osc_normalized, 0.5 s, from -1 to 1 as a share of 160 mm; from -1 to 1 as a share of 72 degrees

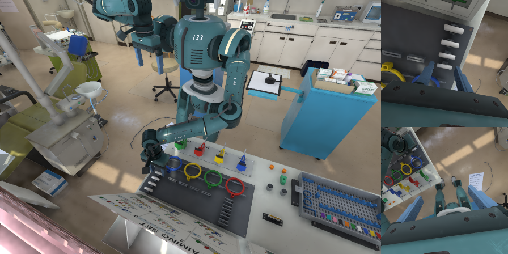R 352 -4 1228, 0 0 -100, 0 -100 0, 110. L 537 166 856, 0 0 -100, 26 -97 0, 49. Base. Camera 780 549 1533, -57 -46 -69, -63 78 0

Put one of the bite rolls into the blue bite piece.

[0.000, 0.000, 0.000, 0.000, 0.000, 0.000, -1.00, 0.002, 0.002, -0.052, -0.004, -0.005, 0.007, 0.10, 0.000, 0.000, 0.000]
